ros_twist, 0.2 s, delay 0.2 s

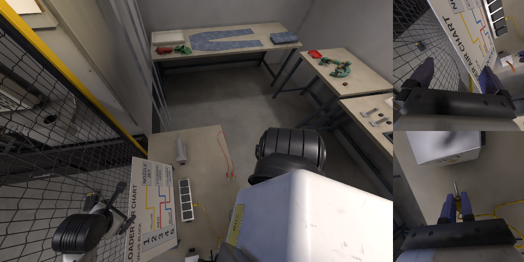R 1 143 55, 17 28 -94, 53 -84 -15, 14. L 434 68 466, 11 -15 -98, -98 14 -13, 94. Base. Camera 186 -61 1024, 19 -46 -87, -92 -39 0

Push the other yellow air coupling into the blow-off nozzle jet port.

right_twist: {linear: {x: 0.000, y: 0.000, z: 0.000}, angular: {x: 0.00, y: 0.00, z: 0.00}}
right_gripper: {position: 0.000}
left_twist: {linear: {x: 0.000, y: 0.000, z: 0.000}, angular: {x: 0.00, y: 0.00, z: 0.00}}
left_gripper: {position: 0.094}
cmd_vel: {linear: {x: 0.000, y: 0.000}, angular: {z: 0.00}}
